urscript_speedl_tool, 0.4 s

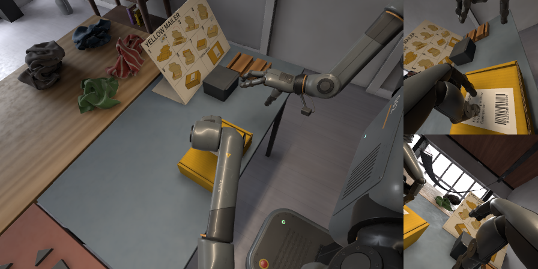R 128 630 577, -55 79 28, -71 -61 36, 96, tips 17 -13 122, 29 101 125, 6 107 125, -13 41 66. L -18 692 436, 0 100 3, -5 3 -100, 5, tips 17 -31 123, 25 -62 125, 6 -44 75, -13 -40 67. Base. Camera 794, -8 83 55, 100 10 0

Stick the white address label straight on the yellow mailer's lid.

speedl(in_tool([0.000, 0.000, 0.000, 0.00, 0.00, 0.00]), a=5) # right
rq_move(0) # right
set_thumb([0.000, 0.000, 0.000]) # right
set_index([0.000, 0.000, 0.000]) # right
set_middle([0.000, 0.000, 0.000]) # right
set_ring([0.000, 0.000, 0.000]) # right
speedl(in_tool([0.015, 0.010, 0.034, 0.00, 0.00, 0.00]), a=5) # left
rq_move(240) # left
set_thumb([0.000, 0.000, 0.000]) # left
set_index([0.000, 0.000, 0.000]) # left
set_middle([0.000, 0.000, 0.000]) # left
set_ring([0.000, 0.000, 0.000]) # left
set_base([0.000, 0.000, 0.000])
